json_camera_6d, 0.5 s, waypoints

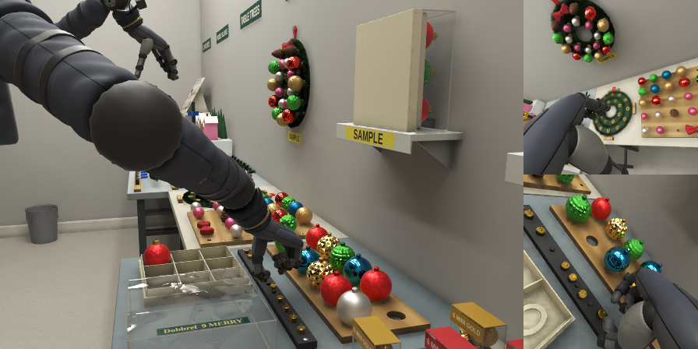R 25 201 877, 0 99 17, 79 -11 60, 11, tips 17 29 106, 17 65 108, 7 43 74, -10 40 66, -22 39 60. L -292 -276 1256, 0 98 18, -73 12 -68, 96, tips 15 12 123, 21 -106 124, 4 -106 125, -13 -107 122, -28 -104 102. Base. Camera 377, 0 -98 -18
{"right": {"position": [0.025, 0.201, 0.877], "rotation": [-0.614, -0.135, 0.777, 0.789, -0.108, 0.605], "gripper": 0.011, "thumb": [0.017, 0.029, 0.106], "index": [0.017, 0.065, 0.108], "middle": [0.007, 0.043, 0.074], "ring": [-0.010, 0.040, 0.066], "little": [-0.022, 0.039, 0.060]}, "left": {"position": [-0.292, -0.276, 1.256], "rotation": [0.686, 0.127, -0.716, -0.727, 0.121, -0.676], "gripper": 0.096, "thumb": [0.015, 0.012, 0.123], "index": [0.021, -0.106, 0.124], "middle": [0.004, -0.106, 0.125], "ring": [-0.013, -0.107, 0.122], "little": [-0.028, -0.104, 0.102]}, "base": [0.000, 0.000, 0.000]}

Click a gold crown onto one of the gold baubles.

{"right": {"position": [0.025, 0.215, 0.880], "rotation": [-0.576, -0.139, 0.806, 0.818, -0.103, 0.566], "gripper": 0.010, "thumb": [0.017, 0.028, 0.106], "index": [0.017, 0.065, 0.108], "middle": [0.007, 0.043, 0.074], "ring": [-0.010, 0.040, 0.066], "little": [-0.021, 0.039, 0.059]}, "left": {"position": [-0.292, -0.276, 1.256], "rotation": [0.689, 0.120, -0.714, -0.724, 0.117, -0.679], "gripper": 0.096, "thumb": [0.015, 0.012, 0.123], "index": [0.021, -0.106, 0.124], "middle": [0.004, -0.106, 0.125], "ring": [-0.013, -0.107, 0.122], "little": [-0.028, -0.104, 0.102]}, "base": [0.000, 0.000, 0.001]}
